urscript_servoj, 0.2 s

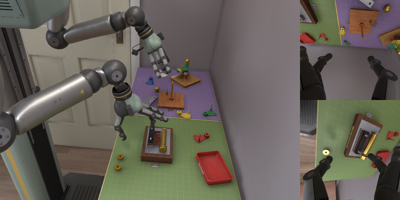R joints 2 25 -58 116 34 -87 5, 376 -74 106, 31 0 -95, 88 39 28, 92, tips 0 -56 145, 23 102 129, 0 54 147, -23 102 129. L joints -20 3 2 133 -17 -78 -72, 456 225 224, 57 -1 -82, 0 100 -1, 92, tips 0 56 145, 23 -102 129, 0 -54 147, -23 -102 129. Torso joints 924. Base. Camera 465 -706 666, -7 83 -56, 99 10 3
servoj([0.0272, 0.4278, -1.0163, 2.0320, 0.5929, -1.5128, 0.0827]) # right
rq_move(69) # right
set_thumb([0.000, -0.056, 0.145]) # right
set_index([0.023, 0.102, 0.129]) # right
set_middle([0.000, 0.054, 0.147]) # right
set_ring([-0.023, 0.102, 0.129]) # right
servoj([-0.3417, 0.0462, 0.0265, 2.3272, -0.2941, -1.3673, -1.2544]) # left
rq_move(68) # left
set_thumb([0.000, 0.056, 0.145]) # left
set_index([0.023, -0.102, 0.129]) # left
set_middle([0.000, -0.054, 0.147]) # left
set_ring([-0.023, -0.102, 0.129]) # left
set_torso([0.924])
set_base([0.000, 0.000, 0.0000])

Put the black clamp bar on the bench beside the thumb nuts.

servoj([0.1072, 0.4216, -1.1543, 1.9921, 0.8655, -1.4737, 0.3487]) # right
rq_move(67) # right
servoj([-0.3432, 0.0475, 0.0263, 2.3258, -0.2937, -1.3642, -1.2538]) # left
rq_move(67) # left
set_index([0.023, -0.103, 0.129]) # left
set_middle([0.000, -0.055, 0.147]) # left
set_ring([-0.023, -0.103, 0.129]) # left
set_torso([0.925])
set_base([0.000, 0.000, -0.0001])
